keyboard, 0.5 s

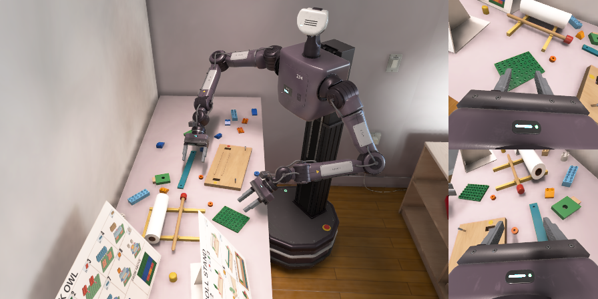R -153 1086 1375, -16 59 -79, -96 9 26, 85. L 72 1113 1103, -79 53 -29, -37 -4 93, 50. Base. Camera 1177, 0 60 80, 100 1 0

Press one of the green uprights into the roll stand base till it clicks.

R> a45 f9 s15 i4 e20 l1 L> a101 f1 w48 i2 q4 l8
